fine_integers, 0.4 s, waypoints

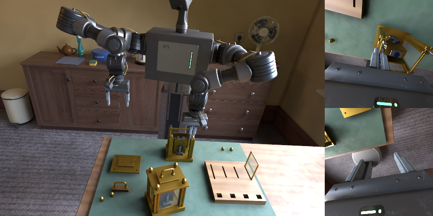R 399 -239 238, 0 0 -100, 20 -98 0, 80. L 421 142 135, 0 -1 -100, 21 -98 1, 3. Base. Camera 1281 122 765, -86 -13 -50, -19 98 7
39909,-23876,23830,-31244,-3123,-22,8045,42126,14177,13471,31180,3244,49,299,0,0,0

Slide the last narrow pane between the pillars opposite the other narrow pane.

39933,-23856,23818,-31245,-3123,-14,8045,42140,14172,13356,31170,3250,27,1680,-2,-1,3
